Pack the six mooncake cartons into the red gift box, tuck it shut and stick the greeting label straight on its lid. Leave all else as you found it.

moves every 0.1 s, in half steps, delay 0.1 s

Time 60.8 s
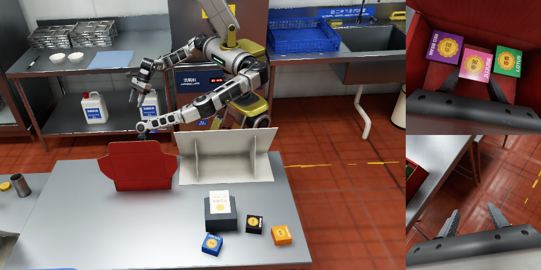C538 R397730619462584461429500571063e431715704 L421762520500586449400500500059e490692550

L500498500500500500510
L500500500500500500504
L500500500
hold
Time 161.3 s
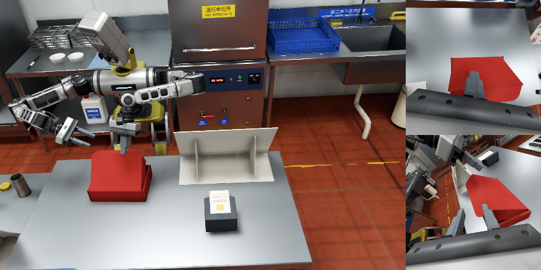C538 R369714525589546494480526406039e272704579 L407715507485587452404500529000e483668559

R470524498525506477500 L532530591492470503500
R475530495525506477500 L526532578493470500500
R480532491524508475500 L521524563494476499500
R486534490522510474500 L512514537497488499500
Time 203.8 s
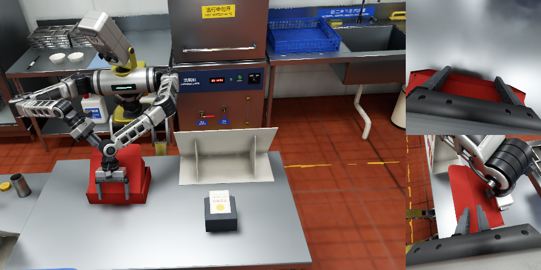C538 R384715514558578477493476403016e289688558 L394753478498594466400500504101e448687545

R510498496
R505498497
R502500499
hold
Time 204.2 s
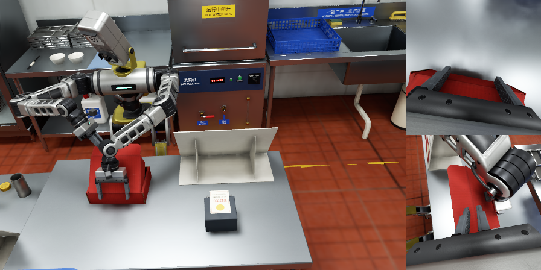C538 R385715513556579476496474404016e291687557 L394753478498594466400500504101e448687545

hold
R500500500500500500539
hold
hold
hold
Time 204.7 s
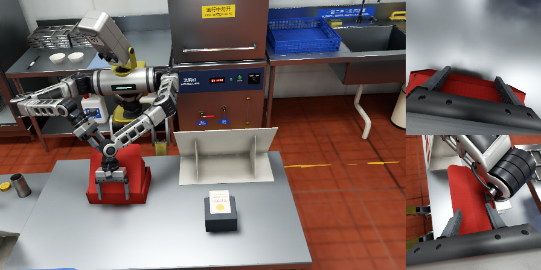C538 R385715513556579476496474404055e291687557 L394753478498594466400500504101e448687545

R500512500
R500534500
R500550500
R499554498e495518503
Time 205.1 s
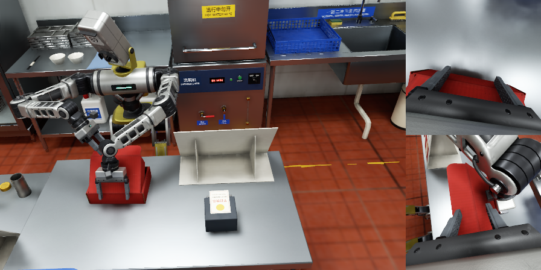C538 R386721514556579476496474404055e290690557 L394753478498594466400500504101e448687545

R499550498e495514503 Le498494501
R498542494
R499540491
R499538487
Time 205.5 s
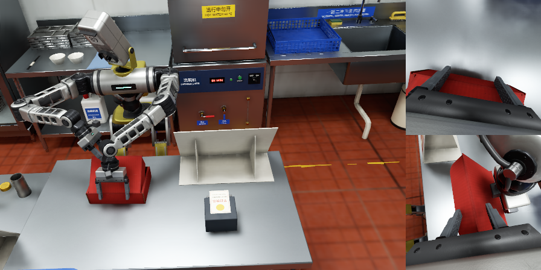C538 R386729513557579477496474403055e290692557 L394753478498594465400500504101e447686545

R499536484
R497536481
R498536482
R499534487
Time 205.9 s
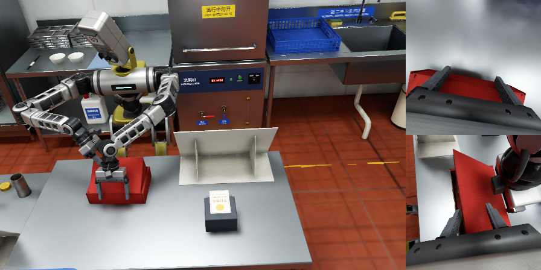C538 R385737511557579477496475403056e290696557 L394753478498594465400500504101e447686545

R499532498
R500528512
R501528523507502500500
R501520531521500499500
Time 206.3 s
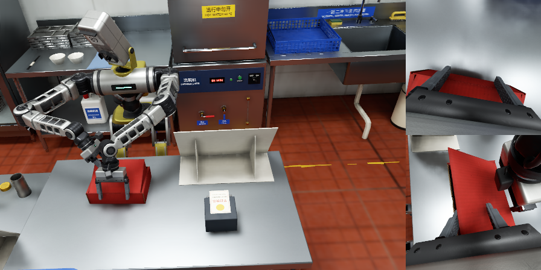C538 R386743512557579476495474403057e290699557 L394754479498594466400500504100e447686545

R501512528522500500500
R501510516514500500500
hold
hold
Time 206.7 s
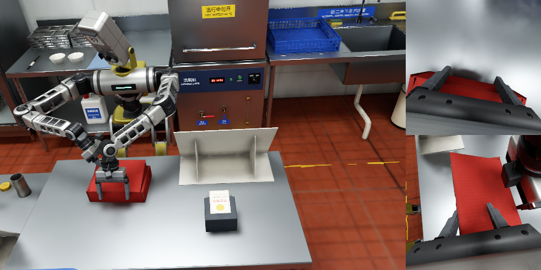C538 R386744515557580482495481402059e289699557 L394754479498594466400500505101e447686545

R501504497501500502505
R499498487495500503500
R498494475490500504500
R499492472491500501500
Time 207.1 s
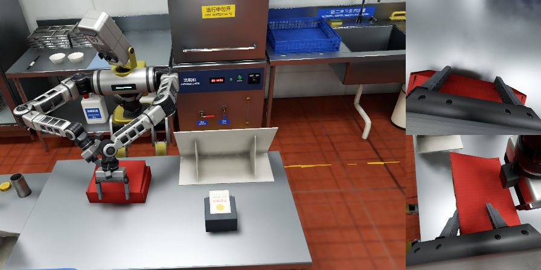C538 R385743513556580479495478403056e290699557 L394754479499594466400500505101e447686545

R498490478491500501500
R498494485493502500500
hold
hold
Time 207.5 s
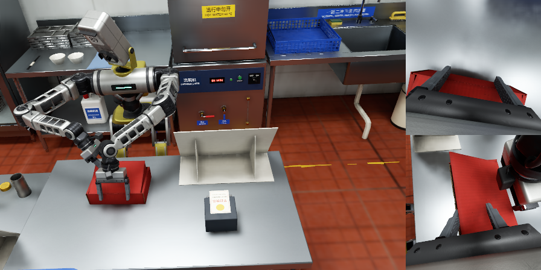C538 R385742512556579478496475403056e290699557 L395754478499594465400500503100e447686545

R500508500500502500500
R500516512504502500500
R500518519516502499500e502502499
R501516523528500499500e507502496
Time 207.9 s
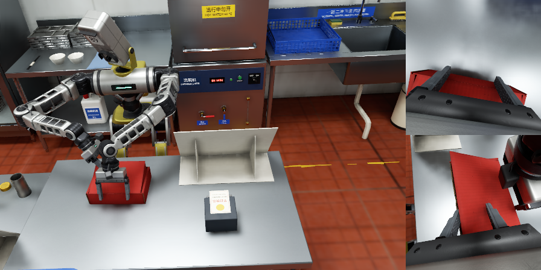C538 R385744513557580479495477403057e290699557 L394753478499594465400500504100e447686545

R502514518532500498500e509502492
R502516511531500499500e514504489
Re512510492 L502500499
hold
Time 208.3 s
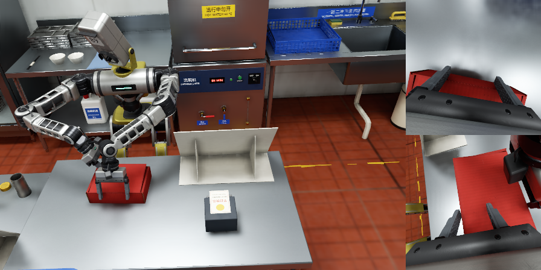C538 R385745515557582494495496400058e292700556 L394753479499594466400500505101e447687545

hold
hold
R499512503513500499500
R501518502521500499500
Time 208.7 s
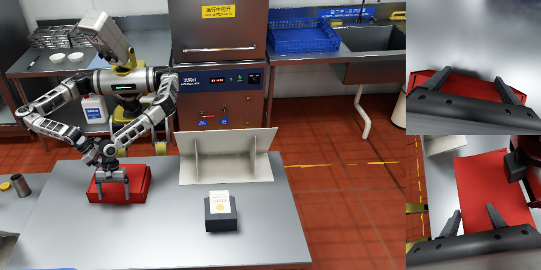C538 R385745515557582494495496400058e292700556 L394754479498594466400500505101e447686545

R501524502
R501526502510500501500
R501518502
hold
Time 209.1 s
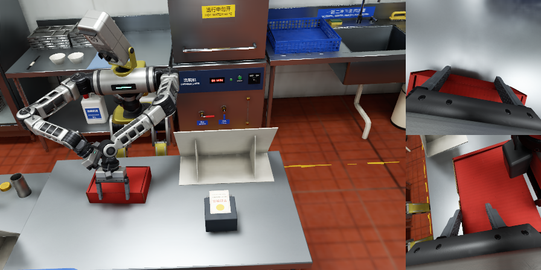C538 R385748515558581500495504400054e293702555 L394754479498594466400500505101e447686545

hold
R499482503 L499474491
R500452507 L499446484
R495428525496500498500 L499424479502502499500
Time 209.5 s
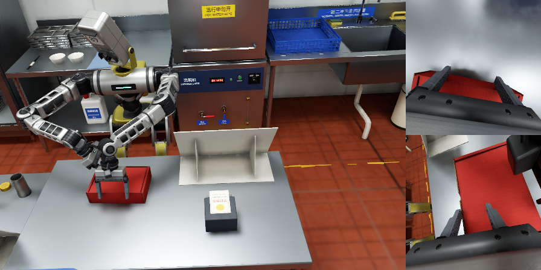C538 R385746516558582501495505400054e293701555 L394750477498594466400500505101e447685545

R488426548492500495500 L498414475503504498500
R484438567492500495500 L497418476507506496500
R487454577493500497500e461474535 L498426482507506493500
R503464564504500502500e485472514 L500422500501502497500
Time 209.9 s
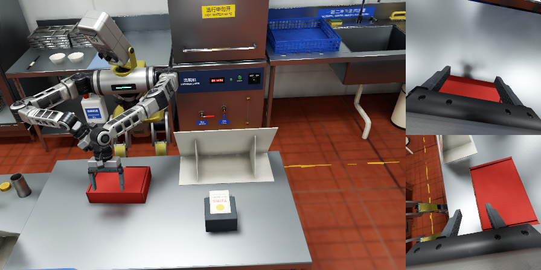C538 R382730530560580496495499400054e284694562 L394730472500595470400503509101e437679547

R516470544513498506500 L501412516495496503500
R518482524510498505500 L505420516494492506500
L500436512494494506500
L499466506
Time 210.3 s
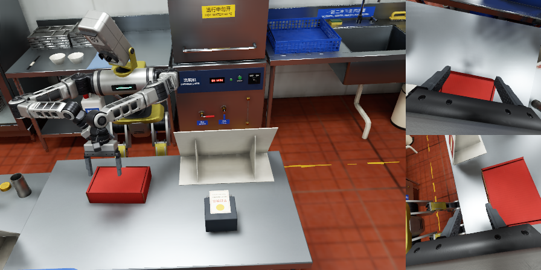C538 R385726536557582501495505400054e286691560 L394714475499594467400500505101e440672548

hold
hold
hold
L498500501
R500492500e500494500 L500492500e498490501
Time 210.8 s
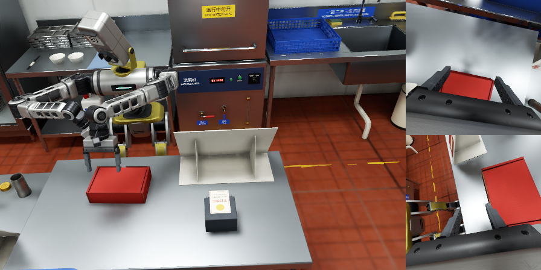C538 R385726536557582501495505400054e286691560 L394711475498594466400500505101e441669549

R500480500e500480500 L500480500e498476501
R500466500e500466500 L500466500e498466501
R500456500e502460499 L500456500e498460501
R500452500e502458499 L500452500e498458501
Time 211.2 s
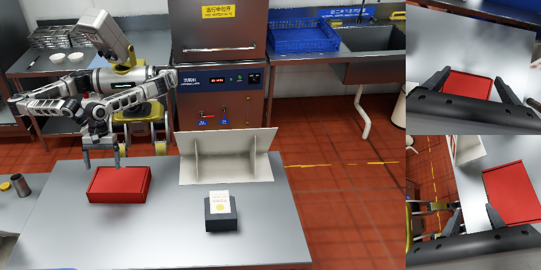C538 R385720536557582501495505400054e286684560 L394706475498594466400500505101e441662549

R500458500e500460500 L500456500e498460501
R500462500e500462500 L500462500e498462501
R500466500e500464500 L500466500e500464500
R500464500e500464500 L500464500e500464500
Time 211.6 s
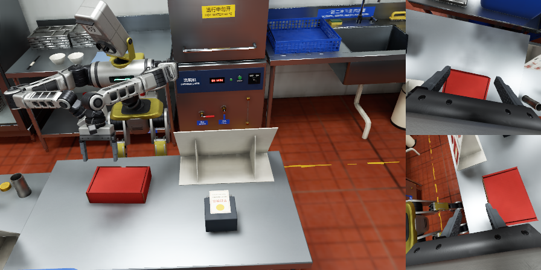C538 R385711536557582501495505400054e286677560 L394697475498594466400500505101e440655549

R500466500e500466500 L500466500e500466500
R500466500e500466500 L500466500e500466500
R500466500e500466500 L500466500e500466500
R500466500e500466500 L500466500e500466500
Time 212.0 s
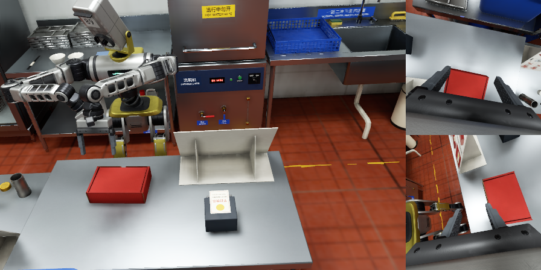C538 R385703536557582501495505400054e286668560 L394688475498594466400500505101e440646549

R500468500e500468500 L500468500e500466500
R500468500e500468500 L500468500e500466500
R500472500e500468500 L500470500e502468499
R500482500e498472501 L500480500e505472497
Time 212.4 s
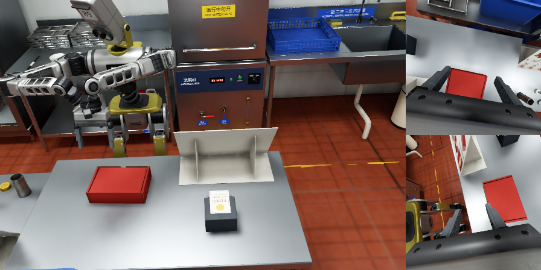C538 R385695536557582501495505400054e286660560 L394681475498594466400500505101e441638549

R500494500
hold
hold
hold
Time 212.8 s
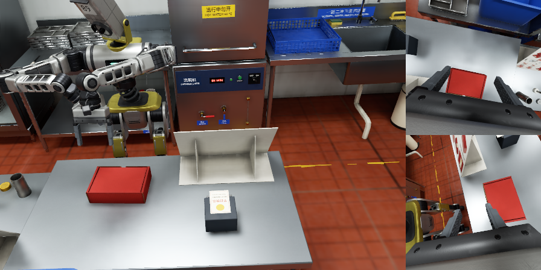C538 R385694536557582501495505400054e286659560 L394679475498594466400500505101e441637549

hold
B500500501
B500500507
B500500515
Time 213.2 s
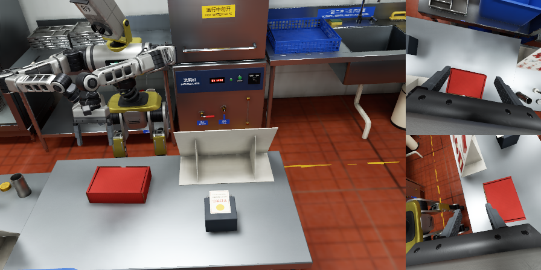C538 R385694536557582501495505400054e286659560 L394679475498594466400500505101e441636549

L500500500 B500500525
L502500499 B500500534
B500500542
L503500501 B500500549
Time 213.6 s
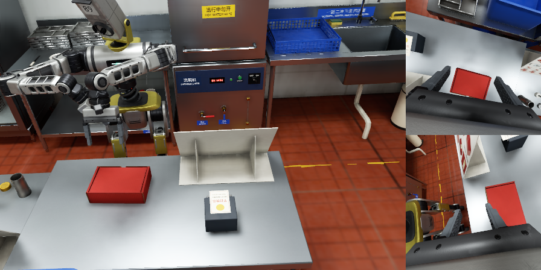C538 R393694536557582506504505400054e294658549 L408679476501594466400500496101e449637555

B500500555
R503500501 B500500562
B500500567
L503500501 B500500572
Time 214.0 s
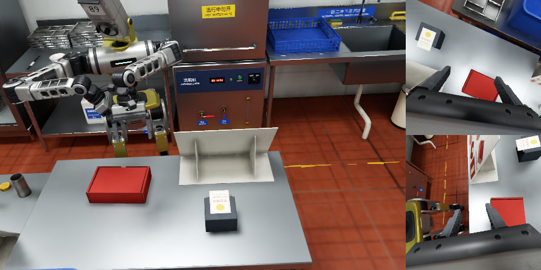C538 R408694537555582515519505402054e306658537 L432679481507594466402500481101e459636564

B500500575
B500500577
B500500579
R500498500500498500500 B500500580
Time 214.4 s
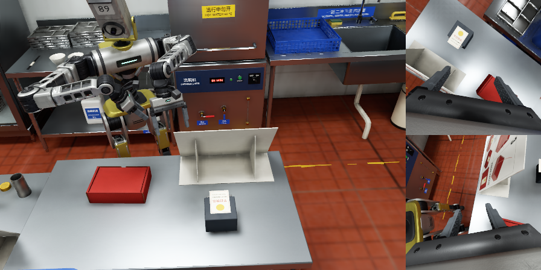C538 R432694544550582529544505410054e337658516 L469679496515594469410500456101e476636586

B500500579
B500500576
B500500573
B500500570
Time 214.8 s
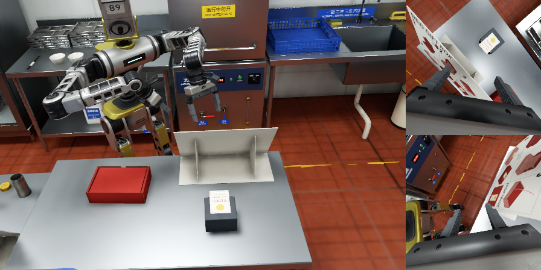C538 R449694555542582539563505423054e359658508 L496679516521594473422500438101e482636603

B500500566
B500500560
B500500553
B500500546
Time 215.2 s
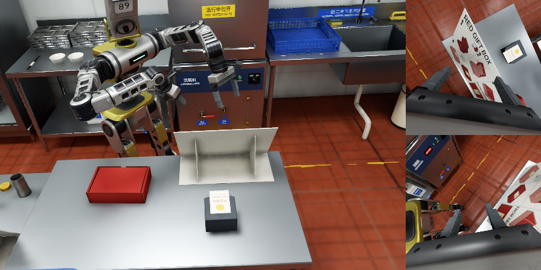C538 R464694570532582548579505439054e390658504 L519679543527594478438500422101e486636626

R499500498500502500500 L499500498 B500500539
B500500530
L499500498 B500500521
R499500498 B500500513
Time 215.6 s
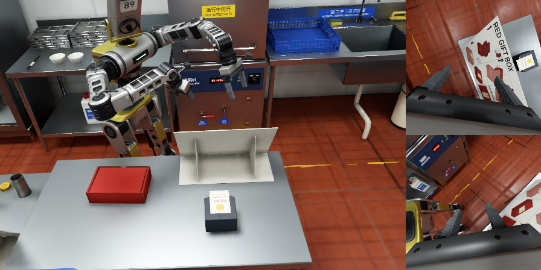C538 R470694578527582550584505447054e400658504 L527679556529594481446500416101e486636633

L498500497
hold
hold
hold
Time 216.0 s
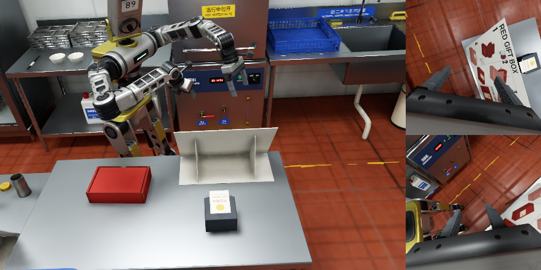C538 R471694579526582551586505448054e403658504 L529679559529594482448500414101e486637635

hold
R505496478504510500485
R510490453510518501500
R513484432515524502500
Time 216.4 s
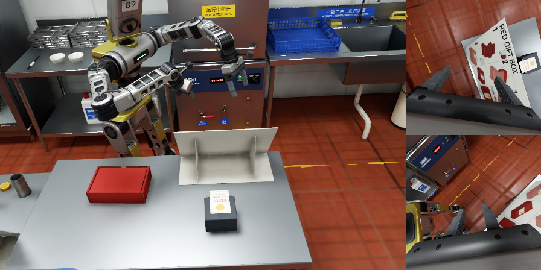C538 R472693576529581552583506444039e401659504 L529679559529594482448500414101e486637635

R515480419519530500500
R516478414519532500500
R516480414519530500500
R517484415519530500500
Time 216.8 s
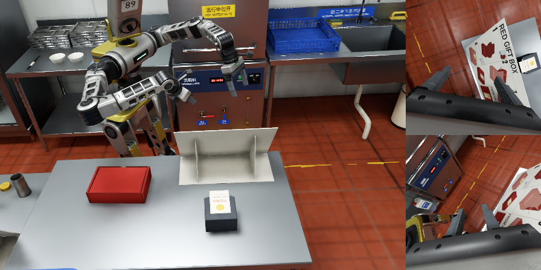C538 R476688556542572555566517427039e386661500 L529679559529594482448500414101e486637635

R517484418519530500500
R518488420521530499500
R519490422519532497500
R518494424518532498500
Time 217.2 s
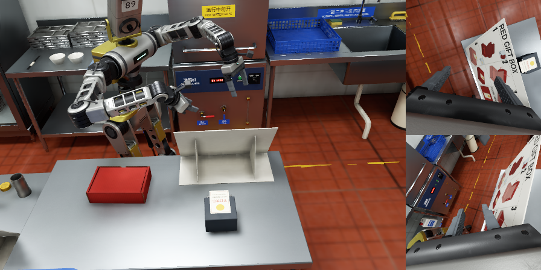C538 R480685537556563554548529417039e379663500 L529679559529594482448500414101e486637635

R517498427519530497500
R517502430518530495500
R518504432517532494500
R519506433517532494500
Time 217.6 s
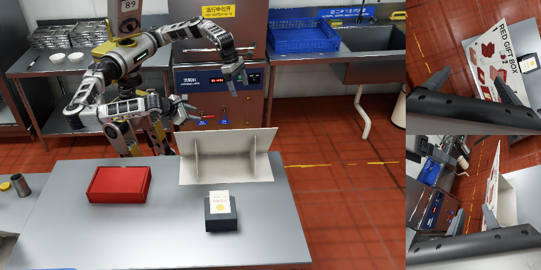C538 R484685522570554548529540413039e374665500 L529679559529594482448500414101e486637635

R518510436517530494500
R518516439517530494500e488500500
R517520442516532492500e487502501
R516522447515532490500
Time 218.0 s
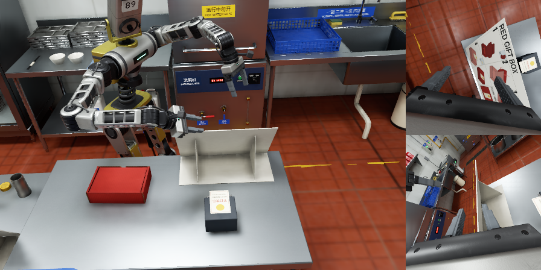C538 R487688509581546538512550414039e372666500 L529679559529594482448500414101e486637635

R516528451515532490500
R519534455514532489500
R519538459514532489500
R516542466511532488500
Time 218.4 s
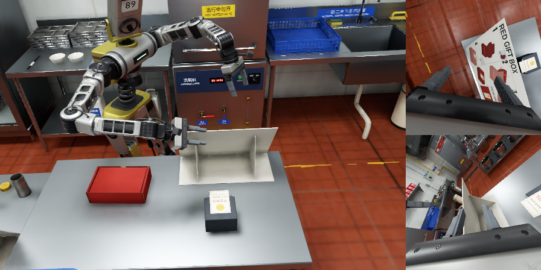C538 R491695499591535521496559419039e370669500 L529679559529594482448500414101e486637635

R515546471510532489500
R513544480508528490500
R510536486506524491500
R505522492501514494500
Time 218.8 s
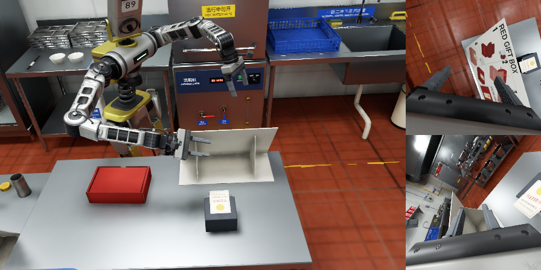C538 R495705493597526500483566427039e372674501 L529679559529594482448500414101e486637635

R502510496
R502504499500500500500
hold
hold
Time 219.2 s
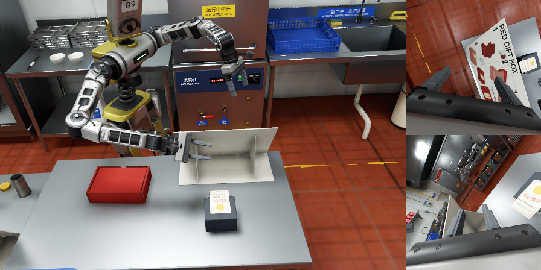C538 R495706492597525499482566428039e372675501 L529679559529594482448500414101e486637635

R497486495507506500500
R491476489515512498500
R488478484521518496500
R485492484525522498500
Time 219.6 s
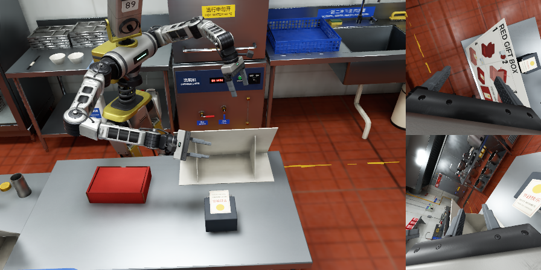C538 R494703491597524495478572434039e372672501 L529679559529594482448500414101e486637635

R484502482527522497500
R482514483527520494500
R484522486526520493500
R485526488527520490500
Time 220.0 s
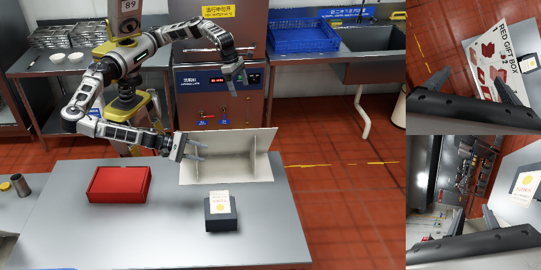C538 R490705486596523482471586457039e369669501 L529679559529594482448500414101e486637635

R487536491529518489500
R488546496529514489500
R493554500529512486500
R494562502528510484500
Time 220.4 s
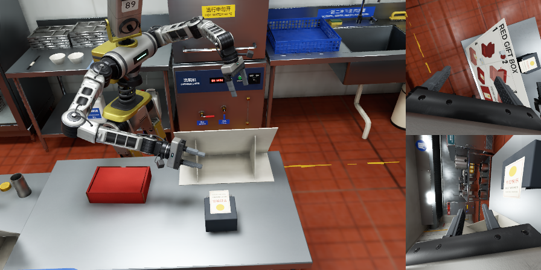C538 R487715485595519476476595481039e369677502 L529679559529594482448500414101e486637635

R499572503528508484500
R504580502530508483500e521556515
R509586499530508481500e531558518
R512586492527506483500e540558522
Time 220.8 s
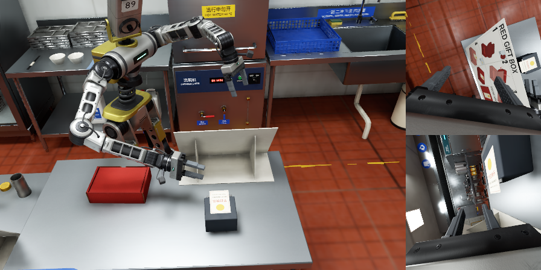C538 R488732485596512473489599504039e373689505 L529679559529594482448500414101e486637635

R517576486518504491500e543546520
R523558483
R528536480
R528520477
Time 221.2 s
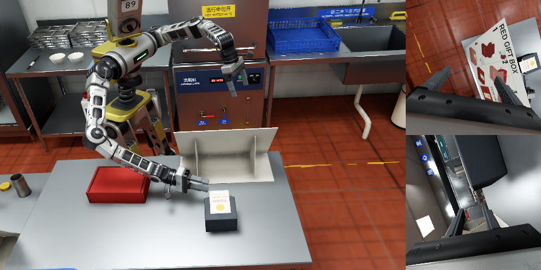C538 R493745482596510473493599512039e383698509 L529679559529594482448500414101e486637635

R526510478
R525504479
R514502489
R505502497
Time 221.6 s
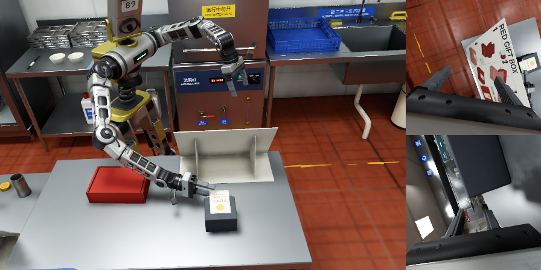C538 R498747478596510473493599512039e390699511 L529679559529594482448500414101e486637635

hold
hold
R500498500500500500460
hold
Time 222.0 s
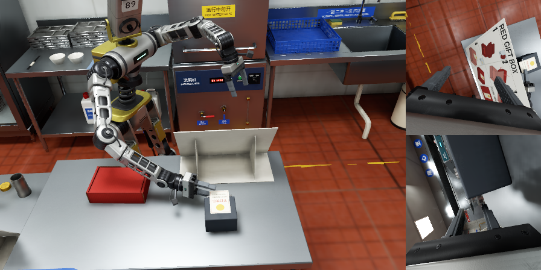C538 R498747478596510473493599512026e390699511 L529679559529594482448500414101e486637635

hold
hold
R500504500
R499486503
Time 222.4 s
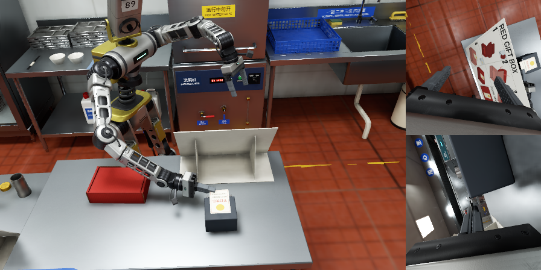C538 R498746478596509473494599511000e390698511 L528679559529594482448500414101e486637635

R500464504
R500450507
R500442507
R506424513499496498500
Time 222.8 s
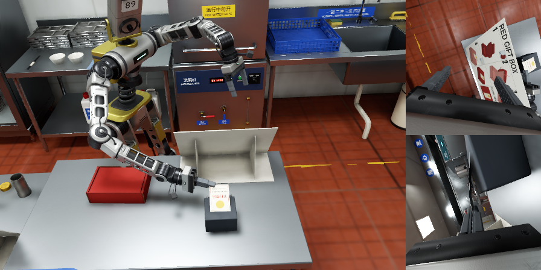C538 R498738479596510473493599512000e386696508 L529679559529594482448500414101e486637635

R511410514498494497500
R502430503499500498500
R492462491503504501500
R492484491
